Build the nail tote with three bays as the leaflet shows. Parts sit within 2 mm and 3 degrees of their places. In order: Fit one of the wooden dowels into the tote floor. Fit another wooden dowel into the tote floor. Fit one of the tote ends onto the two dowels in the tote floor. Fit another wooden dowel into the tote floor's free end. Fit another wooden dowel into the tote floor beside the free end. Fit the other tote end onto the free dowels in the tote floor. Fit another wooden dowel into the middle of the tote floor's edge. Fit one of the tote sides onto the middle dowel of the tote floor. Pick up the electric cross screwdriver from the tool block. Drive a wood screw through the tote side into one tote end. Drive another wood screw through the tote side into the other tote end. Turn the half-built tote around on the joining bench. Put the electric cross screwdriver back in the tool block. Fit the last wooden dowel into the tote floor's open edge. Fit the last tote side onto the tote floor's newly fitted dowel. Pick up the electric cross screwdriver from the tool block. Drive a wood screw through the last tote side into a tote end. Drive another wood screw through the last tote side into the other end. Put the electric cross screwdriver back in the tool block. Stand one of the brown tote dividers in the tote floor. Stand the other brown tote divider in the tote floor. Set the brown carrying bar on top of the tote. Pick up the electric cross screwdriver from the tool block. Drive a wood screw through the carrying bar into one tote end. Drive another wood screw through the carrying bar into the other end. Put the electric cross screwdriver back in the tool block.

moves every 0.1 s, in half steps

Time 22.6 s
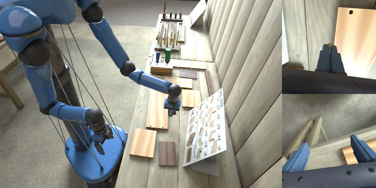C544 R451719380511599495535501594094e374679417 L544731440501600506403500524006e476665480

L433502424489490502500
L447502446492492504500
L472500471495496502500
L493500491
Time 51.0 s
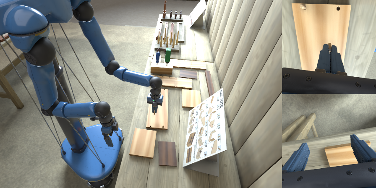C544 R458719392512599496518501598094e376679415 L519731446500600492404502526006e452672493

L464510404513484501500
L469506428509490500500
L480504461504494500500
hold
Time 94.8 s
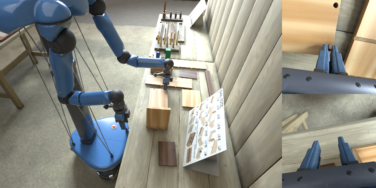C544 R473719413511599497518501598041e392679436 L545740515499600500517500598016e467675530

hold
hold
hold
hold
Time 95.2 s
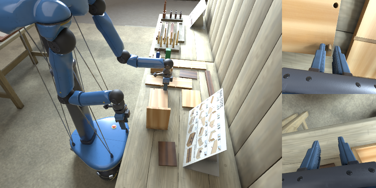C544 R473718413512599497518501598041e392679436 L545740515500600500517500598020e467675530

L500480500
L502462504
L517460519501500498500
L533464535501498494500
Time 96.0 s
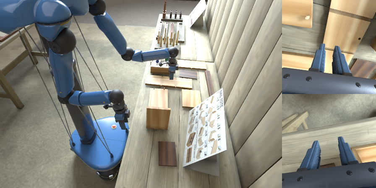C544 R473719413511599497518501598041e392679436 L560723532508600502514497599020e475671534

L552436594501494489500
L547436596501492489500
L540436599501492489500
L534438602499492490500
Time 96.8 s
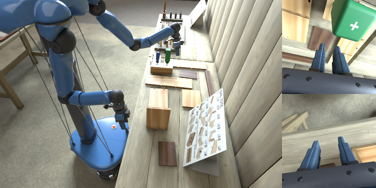C544 R473719413512599497518501598041e392679437 L573698577521598502502497600020e487662553

L462512607498500503500
L449532598500502509500
L435548585500504512500
L424558577501506514500
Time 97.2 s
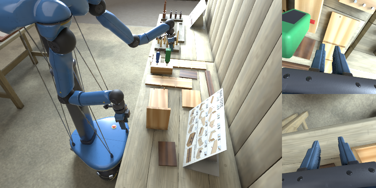C544 R473719413512599497518501598041e392679437 L562704599516599501503499600020e483661563

L415564564503508515500
L408566553501508514500
L403564541499508513500
L402560531500508512500
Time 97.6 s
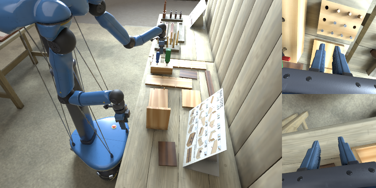C544 R473719413512599497518501598041e392679436 L542718611505600500510500600020e474666566

L413548519500506509500
L432532510499504506500
L464516503
L488506500502502501500
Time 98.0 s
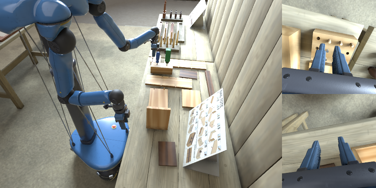C544 R473719413512599497518501598041e392679436 L528726614500600499513501599020e466671564

hold
hold
hold
hold
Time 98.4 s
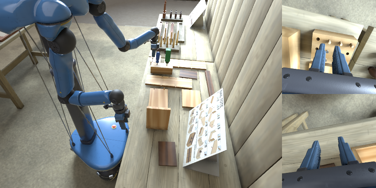C544 R473719413511599497518501598041e392679436 L528726614500600500514500599020e466671564

L501520498
L501538498499500502500
L500538500
L500528500
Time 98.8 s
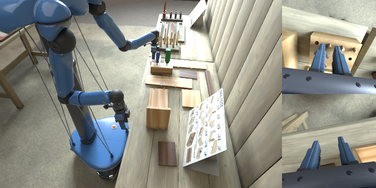C544 R473719413511599497518501598041e392679436 L528733614499600500514501599020e466671564

L500516500
hold
hold
hold
L498500499500500500480
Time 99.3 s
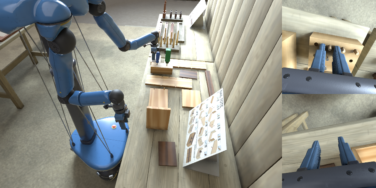C544 R473719413512599497518501598041e392679436 L528735614500600500514500599020e466671564

hold
hold
hold
hold
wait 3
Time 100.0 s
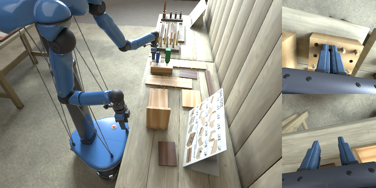C544 R473719413512599497518501598041e392679436 L528735614500600500514500599006e466671564

L500488500
L500474500
L500462500
L502454501501500498500
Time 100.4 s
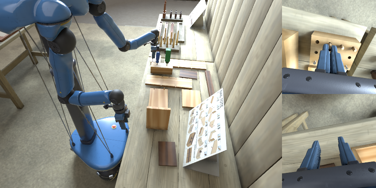C544 R473719413511599497518501598041e392679436 L528730614500600500514500599006e466671564

L512452502508500493500
L527452506515498486500
L551434504524496474500
L568414497529494466500
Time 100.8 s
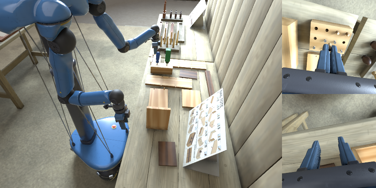C544 R473719413511599497518501598041e392679436 L534718615511599511511488599006e465672561

L577402482526492462500
L577402466518490464500
L574408450509488468500
L572418435500488472500
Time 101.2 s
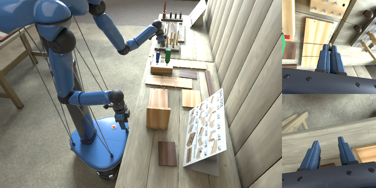C544 R473719413512599497518501598041e392679436 L551696608535590527498472596006e466673555

L568434417492490477500
L562450404488492484500
L549472397485496489500
L538492393486498497500
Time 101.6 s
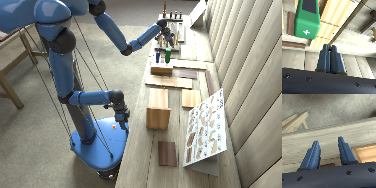C544 R473719413511599497518501598041e392679436 L564685588544587523489480597006e471672550

L522520388486502504500
L510542386490508510500
L493560390493512512500
L479568396496512516500
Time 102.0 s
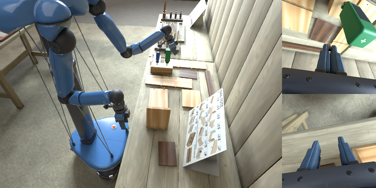C544 R473719413511599497518501598041e392679436 L567693563540591514494487599006e471673543

L466574402496514519500
L456576408496514519500
L445578416496514519500
L435578419497514521500
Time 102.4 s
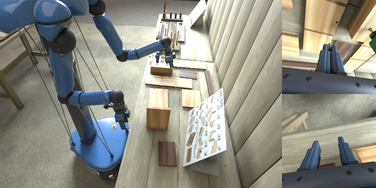C544 R473719413511599497518501598041e392679436 L557710543528596509506489599006e464676537

L426574423496514523500
L420568427494512522500
L411562431494508522500
L408552436493506524500
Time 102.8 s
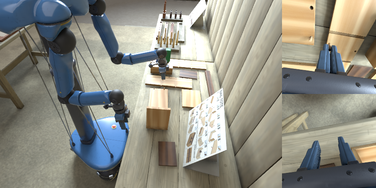C544 R473719413511599497518501598041e392679436 L540726526512599504516494599006e454679534

L418538446493502521500
L435524461493500517500
L463512479
L490502494498500503500
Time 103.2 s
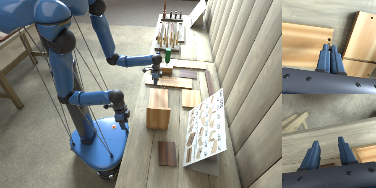C544 R473719413512599497518501598041e392679436 L526732518501600500518500598006e447680533

hold
hold
hold
hold
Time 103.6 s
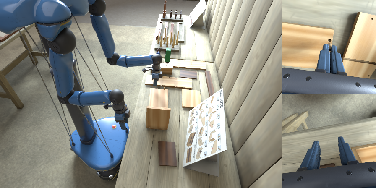C544 R473719413511599497518501598041e392679436 L525732518500600500517500598006e448680533

L500520500502500501500
L500538500502500504500
L500534500
L502520501
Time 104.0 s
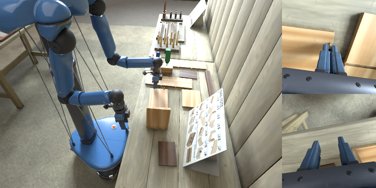C544 R473719413511599497518501598041e392679436 L525738517498600501517500598006e448680533

L500508500
hold
hold
hold
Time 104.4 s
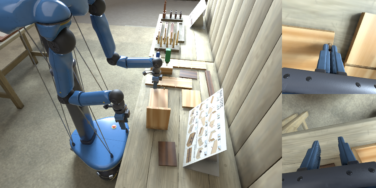C544 R473719413512599497518501598041e392679436 L525738518498600501517500598006e448680533

L500512500
L500520500
L500526500
L500530500
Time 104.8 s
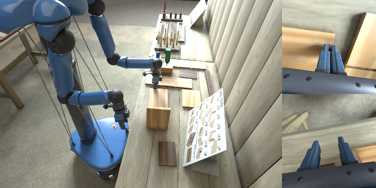C544 R473718413512599497518501598041e392679436 L526740518498600501517499598006e449680533

L500528500
hold
hold
hold
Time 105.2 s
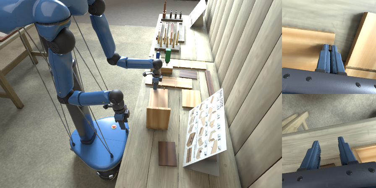C544 R473719413512599497518501598041e392679437 L526741518498600501517499598006e449680533

L500510500500500500514
L497502501
L498500499
L500498500
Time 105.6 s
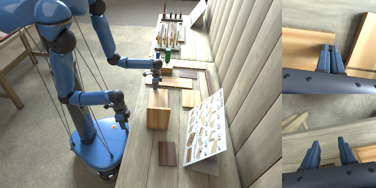C544 R473719413511599497518501598041e392679436 L526741517498600501517500598008e448680533

hold
hold
hold
hold
L500500500
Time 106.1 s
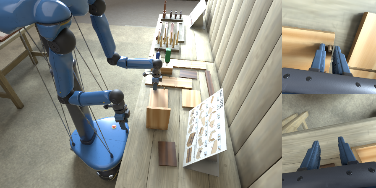C544 R473718413512599497518501598041e392679436 L526741517498600501517499598020e448680533

L500496500500500500530
L501474498503500499500
L507452495505502499500
L527446485509504496500
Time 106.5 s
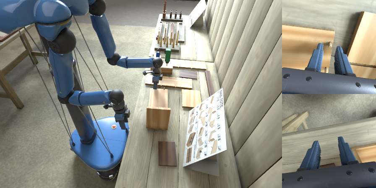C544 R473718413512599497518501598041e392679436 L526735517499600503518497598036e449680533

L547452469512504495500
L570470454505504496500
L586490446496502500500
L593506445490500501500
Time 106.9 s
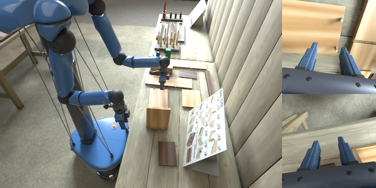C544 R473719413512599497518501598041e392679436 L541729508501600506520494598050e463676527

L591512448490498501500
L574512459491496500500
L554510471493494501500
L527506485
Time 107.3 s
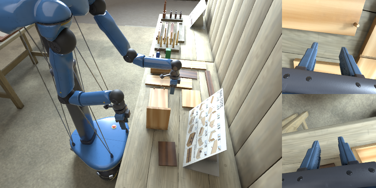C544 R473719413511599497518501598041e392679436 L557732499500600500518500598050e481667522

L509500496
hold
hold
hold
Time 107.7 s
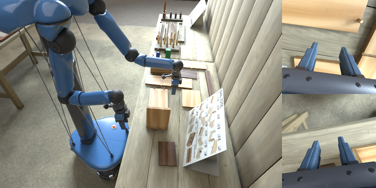C544 R473719413512599497518501598041e392679436 L558731498500600500517500599050e482666521

hold
hold
L500502500
hold
hold
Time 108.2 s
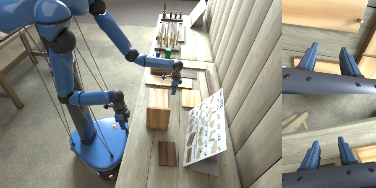C544 R473719413512599497518501598041e392679436 L558732498500600500517500599050e482666521

hold
B502500500
B507500500
B514500500
B520500500
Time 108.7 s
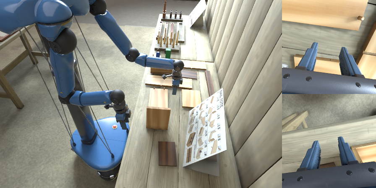C544 R475718413512599497518501598041e394679436 L560731498500600499517500599050e485666521

B526500499
B531500499
B534500500
B534500500
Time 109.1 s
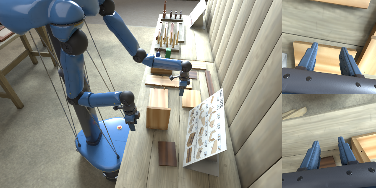C544 R489719410512599497518501598041e407679434 L574732495500600500517500599050e498666519

B533499499
B531499499
B527500500
B522500500
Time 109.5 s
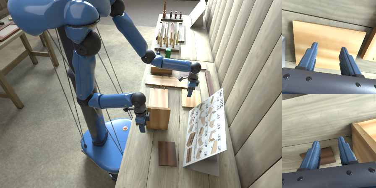C544 R502719407511599497518501598041e421679431 L588732492500600500517500598050e511666516

B517500500
B510500500
hold
hold
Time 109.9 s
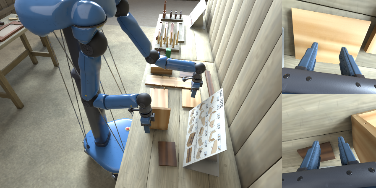C544 R507719406511599497518501598041e426679430 L593732492500600500517501598050e516666515

L496520500 B500500500
L497544498
L499548497
L502538497501500498500
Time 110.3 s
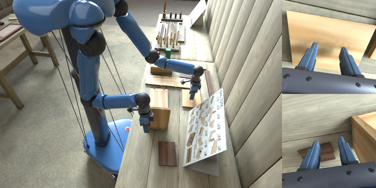C544 R507718406512599497518501598041e425679430 L592739491500600500517500598050e517665515

L498526499
L495518502
L494516503
L491518504
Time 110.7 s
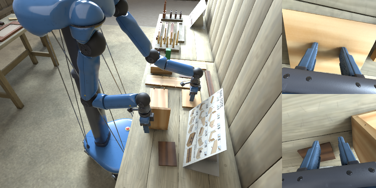C544 R506718406512599497518501598041e426679430 L592742491502600500517500598050e517664514

L473518503
L451518505
L437518506
L434518507
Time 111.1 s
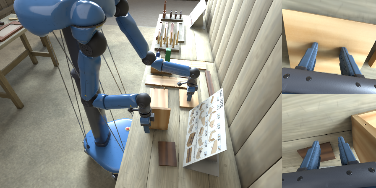C544 R507719406511599497518501598041e426679430 L585742491502600500517500598050e509670516

L440518505
L451518505
L470518504
L485518503
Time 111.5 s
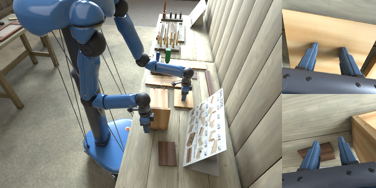C544 R507719406512599497518501598041e425679430 L577742492502600500517500598050e501674518

hold
hold
R500500500500500500460 L492490502501500503460
R507500499 L495464502501500503460
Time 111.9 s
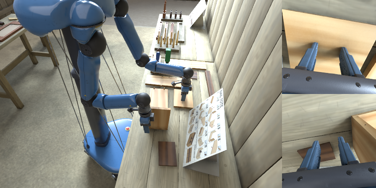C544 R507719406512599497518501598041e425679430 L576741492501600500517500598050e500674518

R533498498505498496500 L504456500500500500460
R564496500509496492500 L502472501
R595492499513496489500 L502482505500502500500
R617490500516498488500 L504484509500502500465
